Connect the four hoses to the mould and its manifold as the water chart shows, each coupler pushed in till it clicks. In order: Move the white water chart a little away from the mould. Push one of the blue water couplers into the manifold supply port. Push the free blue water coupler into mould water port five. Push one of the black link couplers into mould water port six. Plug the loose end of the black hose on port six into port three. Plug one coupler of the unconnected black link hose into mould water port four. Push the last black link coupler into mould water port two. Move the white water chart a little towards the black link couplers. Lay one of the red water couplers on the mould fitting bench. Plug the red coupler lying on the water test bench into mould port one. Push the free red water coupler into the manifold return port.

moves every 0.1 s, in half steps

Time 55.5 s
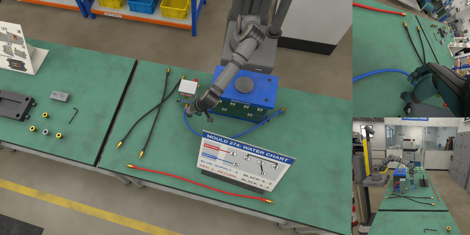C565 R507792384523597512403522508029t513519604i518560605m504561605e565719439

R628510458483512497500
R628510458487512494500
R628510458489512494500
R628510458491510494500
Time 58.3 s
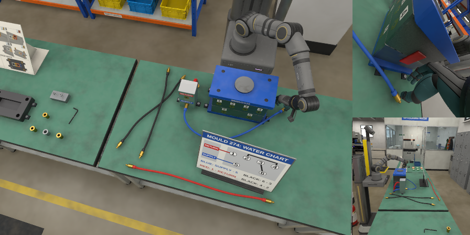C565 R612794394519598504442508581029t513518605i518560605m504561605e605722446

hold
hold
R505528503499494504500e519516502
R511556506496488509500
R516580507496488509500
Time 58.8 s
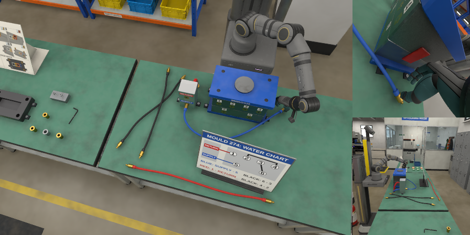C565 R613799395516599504439507579029t513518605i518560605m504561605e607724446

R515584505497490507500
R511572504
R507556503
R504532501
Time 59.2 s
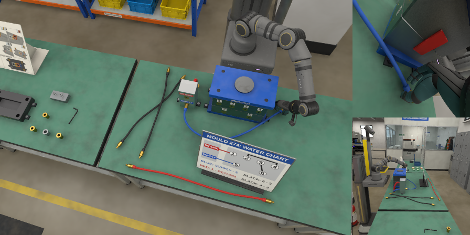C565 R615811395514599504436506577029t513518605i518560605m504561605e611730445

hold
hold
R498500500t500503500i500498500m500497500
Rt500506500i500496500m500495500
hold
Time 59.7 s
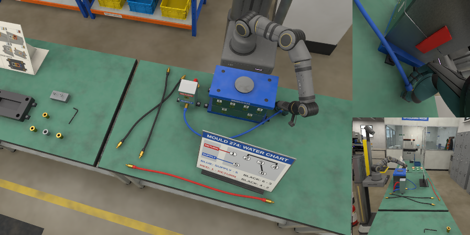C565 R615812395514599504436506577025t513521605i518559605m504558605e611731445

Rt500505500i500496500m500495500
Rt500504500i500496500m500495500
Rt500504500i500496500m500495500
Rt500504500i500496500m500495500
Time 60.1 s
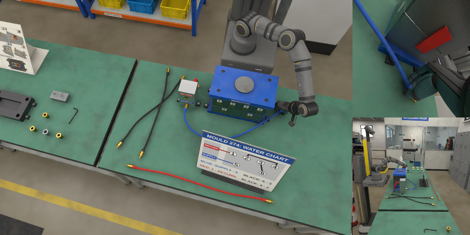C565 R615812395514599504436506577014t513526605i518554605m504553605e611731445

Rt500499500i500496500m499500500
Ri500496500
Rt500506498i500498499m500497499
Rt501517495i500494498m501494498
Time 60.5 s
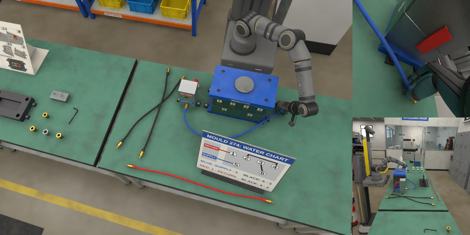C565 R615812395514599504436506577013t513525605i518551605m503552605e611731445

Rt502525491i499489496m501491497
Rt503524490i499486494m500491496
hold
Rt502523490
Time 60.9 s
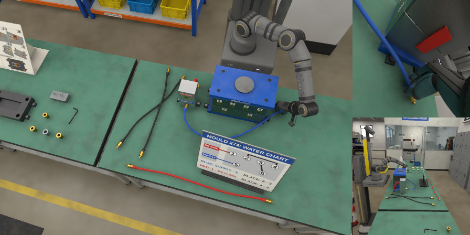C565 R615812395514599504436506577008t513530604i517550605m503551605e611731445

hold
hold
Rt502510496i500493498m501498500
hold
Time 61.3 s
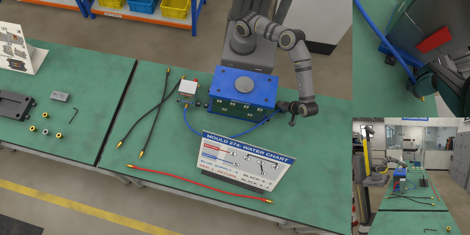C565 R615812395514599504436506577000t513540601i517546603m503545603e611731445

Rt502506497i500494498m500499500
Rt501496501i500502500m500506501
Rt500483503i500511501m500513502
Rt500480503i500514502m500514502
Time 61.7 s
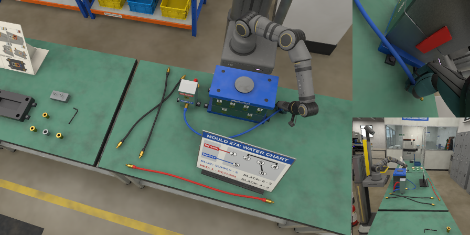C565 R615812395514599504436506577002t513535602i517549604m504551604e611731445

Rm500512501
hold
Ri500502500m500502500
hold
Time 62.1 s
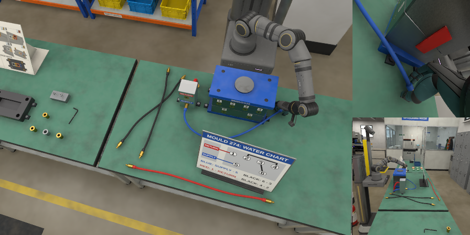C565 R615812395514599504436506577029t513519604i518560606m504562606e611731445

Rm500499500
hold
hold
hold
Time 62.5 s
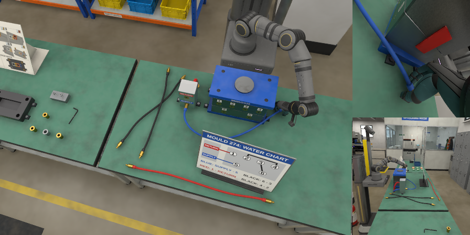C565 R615812395514599504436506577030t513518604i518561606m504561605e611731445

hold
hold
hold
R497496505
R494494509t500503500i500497500m500497500
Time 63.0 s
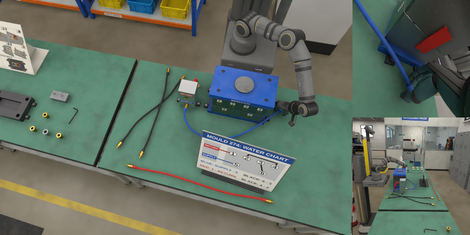C565 R615812396514599504436506577029t513519604i518561606m504561605e611731445

R494494509t500505500i500494500m500495500
Rm500495500
R498498502t500504500i500494500m500494500
Rt500504500i500494500m500494500
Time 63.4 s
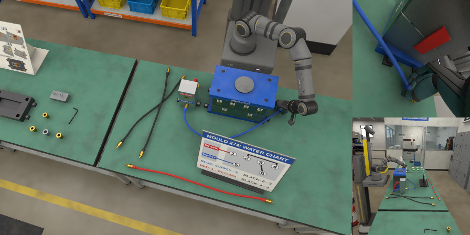C565 R614811397514599504436506577017t513524604i518554606m504554606e611729446

Ri500494500m500494500
Rt499504500i500494500m500494500
Rt499500500i500499500m500494500
Rt500505498i500496498m500498498
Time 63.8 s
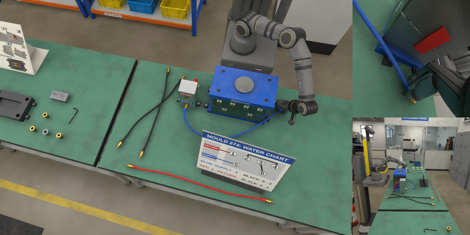C565 R615811397514599504436506577012t513524605i518550606m504549606e611729446

Rt501515495i499490496m500497497
Rt502523491i499486494m500495496
Rt502522492i499486494m500493497
R498498500
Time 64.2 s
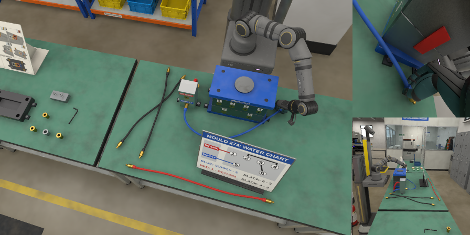C565 R615811397514599504436506577009t513527604i517548605m503549605e611730446

Ri500485494
Rt502522492
Rt502522491i499485494m500492497
Rt502523491
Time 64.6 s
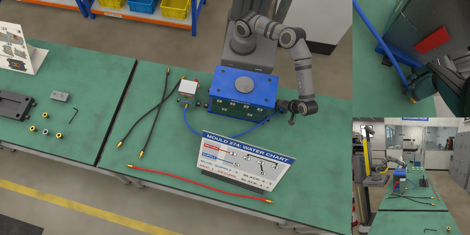C565 R615811397514599504436506577009t513527604i520547605m503549605e611729446

Ri497485494
hold
R497486495498498498500
R496464482493498497500t502525490i496485493m501492496
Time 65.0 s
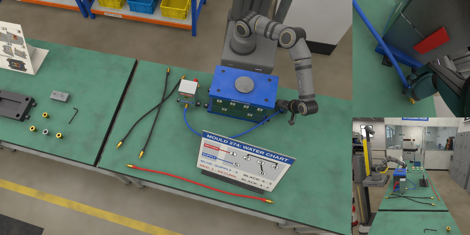C565 R614810396514599503436507576008t514526604i521546605m503548605e611729446

R492448459487494494500
R487442425480488492500t502526490i496484493m501492496
R478446400478482490500
R471452383480480492500m501491496
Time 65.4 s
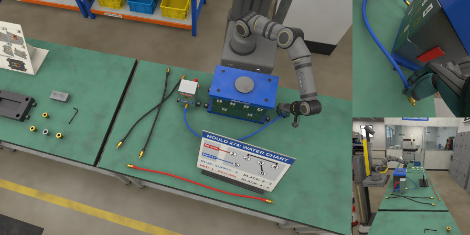C565 R613801384519598494431517571008t513527605i516548606m503548605e608728444

R457456386484480493500i500482492
R438460392489478494500
R415464409491476496500
R394472429493472497500
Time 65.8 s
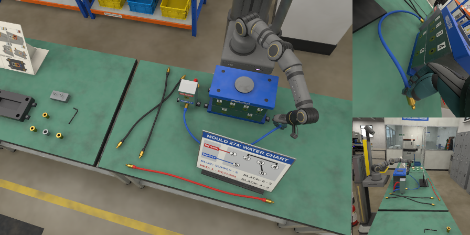C565 R602795367522597491424523560008t513526605i513548605m503547605e599738435

R380480450496472499500
R370488471498472498500
R364494484498472498500
R360494493500474500500
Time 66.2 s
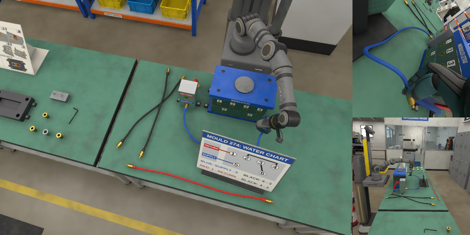C565 R582793361525597494415525547008t513526605i514548605m503547605e591736433

R362498501500474500500
R363504507502476502500
R370510514504474499500
R383514519505470495500
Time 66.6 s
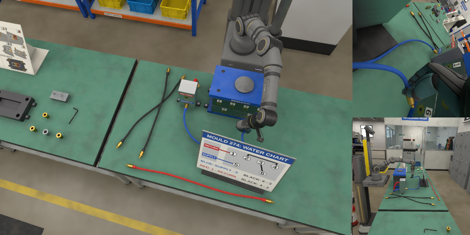C565 R560794363526597499409525534008t513526605i514548605m503547605e585730433

R400518522508466490500
R415520525512462487500
R424524527514460487500
R427528533516460491500
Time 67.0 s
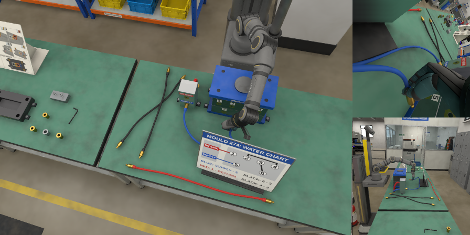C565 R546797367531594511406529516008t513526605i514548605m503547605e579727434

R429530534517460495500
R434532536515460493500
R447526529511466494500
R467516517505478495500
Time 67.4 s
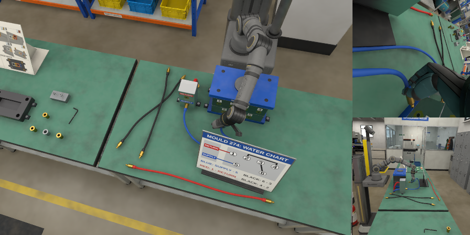C565 R536802373531592526405532497008t513526605i514547605m503547605e574726434

hold
hold
hold
hold
R503498514504506499500
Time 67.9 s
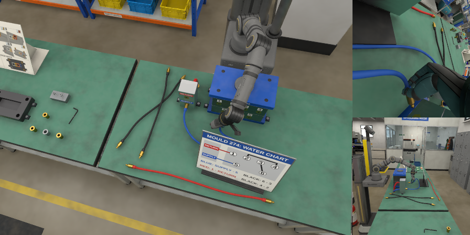C565 R535803373530592527406533495008t513526605i514547605m503547605e573726434

R507498525508510498500
R509498533
R509498533
R507498527
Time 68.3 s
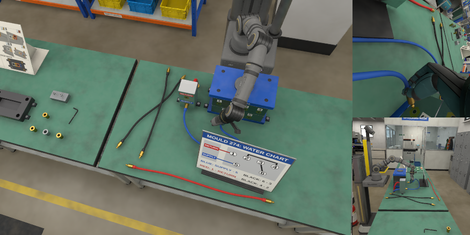C565 R536803378532591528406533500008t513526605i514547605m503547605e574724435

R507498523
R504500518
R503500516
hold
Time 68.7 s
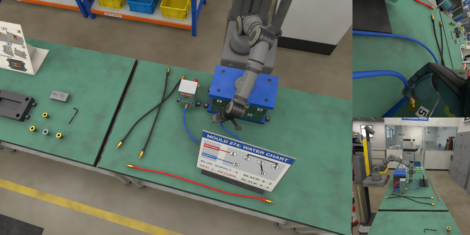C565 R537803381532590528406533500008t513526605i514547605m503547605e576721437

hold
R499498504
hold
hold
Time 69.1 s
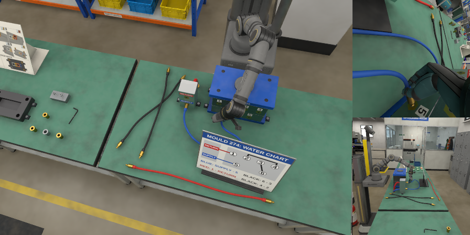C565 R537803382532590528406533500008t513526605i514547605m504547605e576720437

hold
hold
R502500508t504533484i502478489m501489495
R503500514t504535482i502477488
R505500517m500488494
